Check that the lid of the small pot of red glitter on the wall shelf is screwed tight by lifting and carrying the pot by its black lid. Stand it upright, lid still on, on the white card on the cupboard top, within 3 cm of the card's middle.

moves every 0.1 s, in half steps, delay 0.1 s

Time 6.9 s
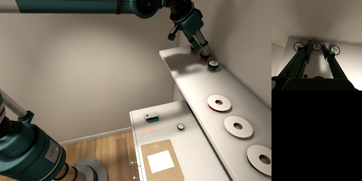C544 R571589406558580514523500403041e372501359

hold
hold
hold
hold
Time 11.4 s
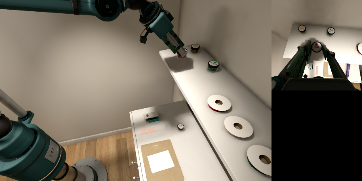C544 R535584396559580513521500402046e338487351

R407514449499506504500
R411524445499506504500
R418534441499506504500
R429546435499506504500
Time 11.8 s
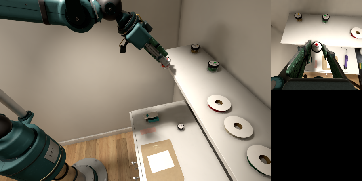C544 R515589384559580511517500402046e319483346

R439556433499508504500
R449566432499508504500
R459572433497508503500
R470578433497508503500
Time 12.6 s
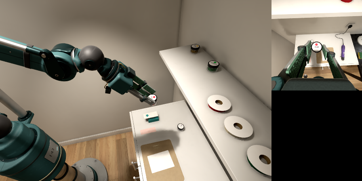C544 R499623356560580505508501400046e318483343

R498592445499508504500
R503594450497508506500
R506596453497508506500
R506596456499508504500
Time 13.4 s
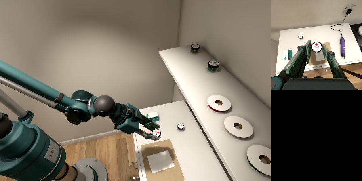C544 R501667336561579499498501400046e356492340

R509600473499506507500
R509602476500506506500
R507604479
R507602484
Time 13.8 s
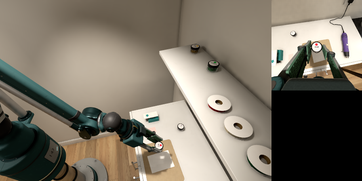C544 R504690330561579497495500400046e379504337

R505600489
R503584494
R500562497
R499538499
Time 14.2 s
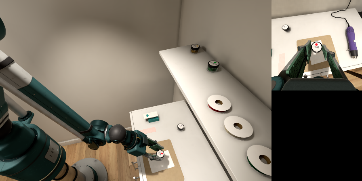C544 R504709328560580497495500400046e397517335

R501520499
R500506500
hold
hold
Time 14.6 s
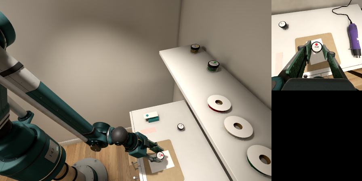C544 R504712328559581497495500400046e399519335

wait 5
R500504500
R500516500e499516501
R500532500e499532501
R500544500e501544501
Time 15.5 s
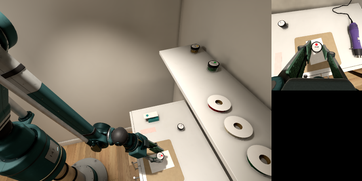C544 R504716328559581497495500400046e399523335

R500550500e507548501
R500544500e504542501
R500536500e499534501
R500530500e496530501
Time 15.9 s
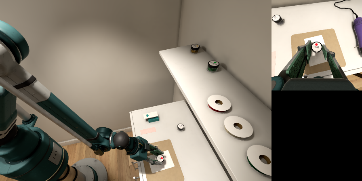C544 R504725328559580497495500400046e401531335

R500522500e486524503
Re484512502
hold
hold
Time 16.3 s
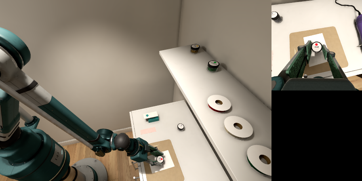C544 R504729328559581497495500400046e399536335

hold
hold
R500500500500502500540
R500500500500502500540
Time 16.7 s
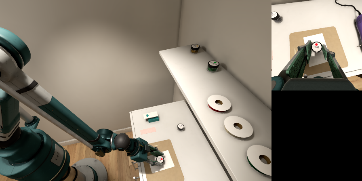C544 R504729328559580497494500400046e399536335

R500502500500500500540
R500502500500500500540
R500500500500500500530
hold
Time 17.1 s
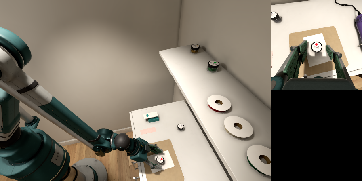C544 R504729328559580496494500400086e399536335

hold
hold
R497492500
R492472500
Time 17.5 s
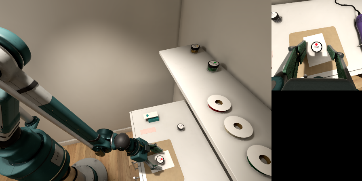C544 R504728328559581496494500400091e398535335

R482448502
R468428502
R459420502
R453422502
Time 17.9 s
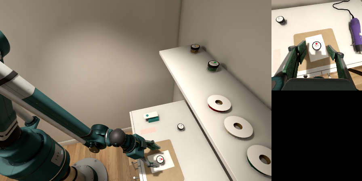C544 R497713329558581496494500400091e382523336

R456434502
R465450502
R477468500
R492486500
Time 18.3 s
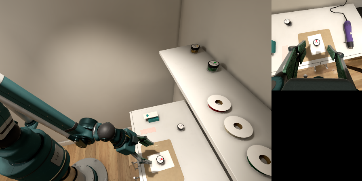C544 R490702329559581496494500400091e369515337

hold
hold
hold
hold
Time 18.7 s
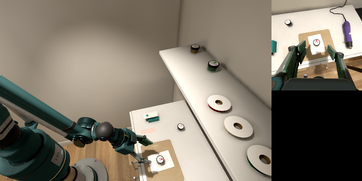C544 R489701329559581496494500400091e366514337

hold
hold
hold
hold
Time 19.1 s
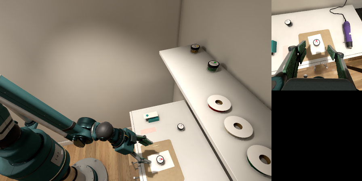C544 R489701329559580496494500400091e367514337

hold
hold
hold
hold
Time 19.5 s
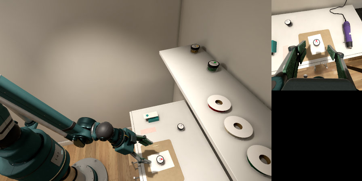C544 R489701329559580496494500400091e367514337

done
